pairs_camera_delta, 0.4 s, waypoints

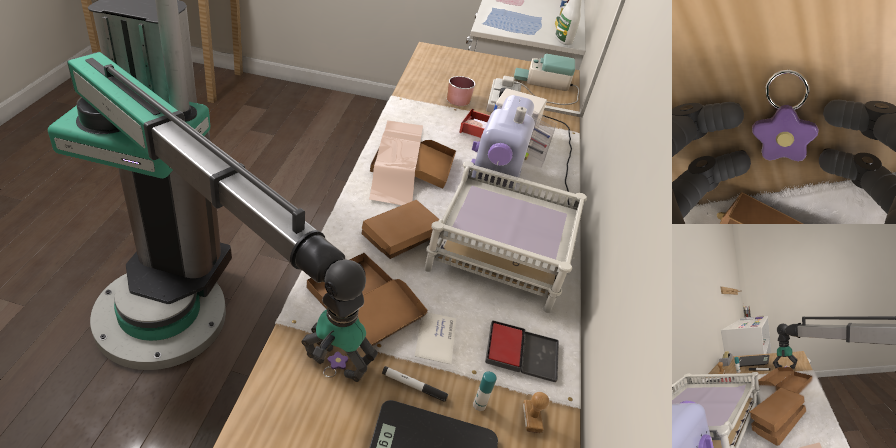R 4 285 1231, -5 75 66, -87 -35 34, 47, tips 18 -32 130, 18 32 130, -18 31 130, -18 -31 130. Camera 1007, 5 -76 -65

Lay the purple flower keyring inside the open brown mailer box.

position x=+1 y=+1 z=+1 rotation rx=-0.5 ry=+0.2 rz=-0.2 grip=-26 thumb thumb_x=+0 thumb_y=+14 thumb_z=+0 index index_x=+0 index_y=-14 index_z=+1 middle middle_x=+0 middle_y=-13 middle_z=+0 ring ring_x=+0 ring_y=+14 ring_z=+1
